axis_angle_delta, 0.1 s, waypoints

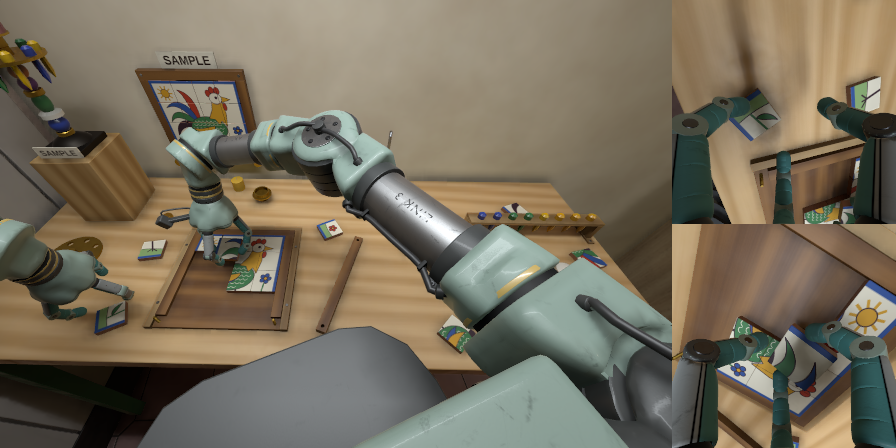R 547 75 61, -19 9 -98, 89 -40 -21, 49, tips 0 -26 144, 33 13 146, -33 14 146. L 531 319 64, 27 2 -96, 96 6 28, 77, tips 0 46 147, 41 -24 147, -40 -24 147. Base. Head -21 47. Camera 100 -29 570, 63 -25 -73, -36 -93 0

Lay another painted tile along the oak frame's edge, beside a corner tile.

right position: 0.0 0.0 0.0; rotation: -1.00 0.08 0.02 0.2; gripper: 3.5; thumb: 0.0 0.0 0.0; index: -1.5 -0.3 -0.4; middle: 1.5 -0.3 -0.4
left position: 0.0 0.0 0.1; rotation: -0.98 0.18 0.02 0.1; gripper: 7.8; thumb: 0.0 0.0 0.0; index: 0.0 0.0 0.0; middle: 0.1 0.0 0.1
base: 0.7 1.7 1.2
head: 0.4 0.0
